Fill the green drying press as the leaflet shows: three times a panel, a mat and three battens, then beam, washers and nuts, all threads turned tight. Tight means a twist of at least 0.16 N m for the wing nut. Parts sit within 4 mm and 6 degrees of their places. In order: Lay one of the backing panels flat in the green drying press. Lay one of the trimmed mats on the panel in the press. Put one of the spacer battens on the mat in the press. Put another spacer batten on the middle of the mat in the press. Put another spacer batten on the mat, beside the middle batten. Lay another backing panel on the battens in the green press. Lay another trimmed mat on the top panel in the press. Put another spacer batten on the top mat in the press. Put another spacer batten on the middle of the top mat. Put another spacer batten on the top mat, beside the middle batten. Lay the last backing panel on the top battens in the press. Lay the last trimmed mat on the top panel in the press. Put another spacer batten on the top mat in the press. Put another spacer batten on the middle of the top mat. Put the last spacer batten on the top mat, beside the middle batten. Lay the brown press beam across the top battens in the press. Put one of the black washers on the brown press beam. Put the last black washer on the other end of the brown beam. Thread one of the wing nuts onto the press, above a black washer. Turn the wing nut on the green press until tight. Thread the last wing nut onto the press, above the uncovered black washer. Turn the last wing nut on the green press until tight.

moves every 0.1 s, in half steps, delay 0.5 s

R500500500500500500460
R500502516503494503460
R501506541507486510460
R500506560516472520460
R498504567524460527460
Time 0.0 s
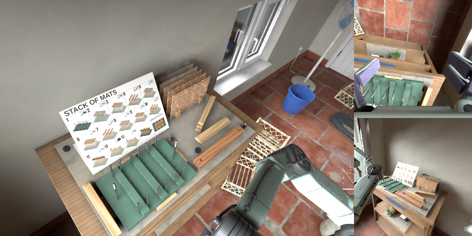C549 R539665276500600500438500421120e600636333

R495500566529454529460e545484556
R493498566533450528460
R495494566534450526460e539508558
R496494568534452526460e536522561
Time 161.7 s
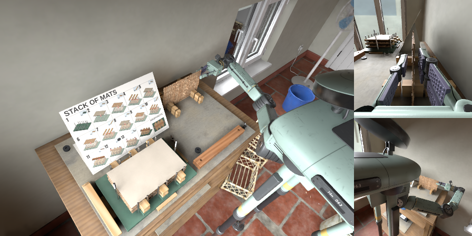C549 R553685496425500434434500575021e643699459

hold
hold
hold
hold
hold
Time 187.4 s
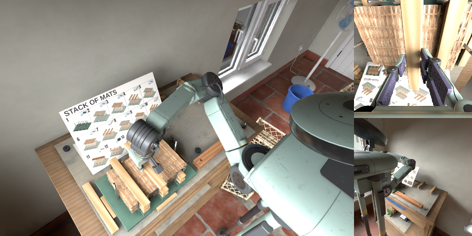C549 R493679352498597524425514436029e545633410

R500502500
R500510500
R501518502
R501522502
R500524500
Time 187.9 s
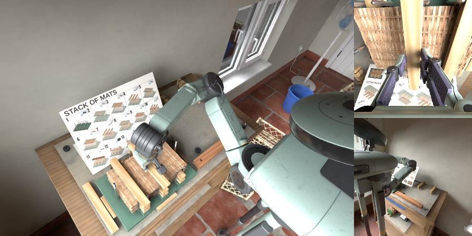C549 R493680352499597524425515436029e545634411

R500520500
R500516500
R500510500
hold
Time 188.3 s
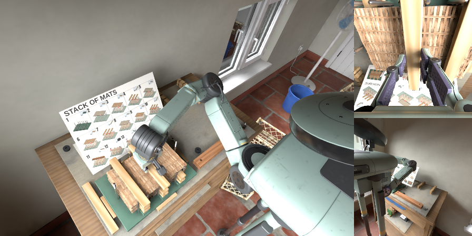C549 R493684352499597524425515436029e545635411

hold
R500500500500500500513
hold
hold
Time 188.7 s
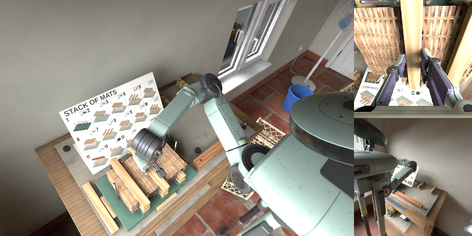C549 R493687352499597524425515436029e545637412

hold
hold
hold
R500486500
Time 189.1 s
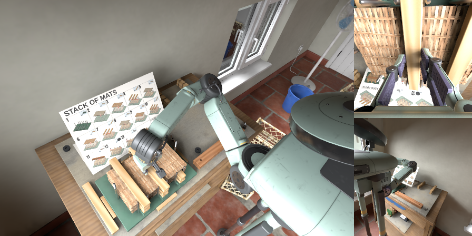C549 R493687352499597524425515436041e545637412

R500462500
R496452485496496493497
R488456458489488482500
R475472426479480470500
R464488400472478460500
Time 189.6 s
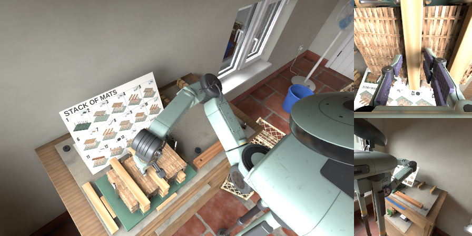C549 R493686352499597524425515436043e545636412

R452502387472488458500
R442514389475506461500
R431526401482524472500
R417536417489540484500e442528425
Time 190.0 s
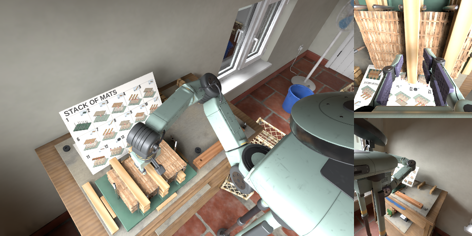C549 R492677346506598519430517431039e537635405

R407546441495542504500e462518446
R399556474499534525500e483510478
R402560513505518540500
R408562549508500545500
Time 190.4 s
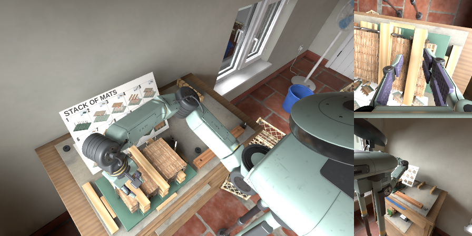C549 R478679320537593497436523426039e516643386

R422564569511488540500
R434564576512484530500
R455556562512486520500
R474548542508490512500
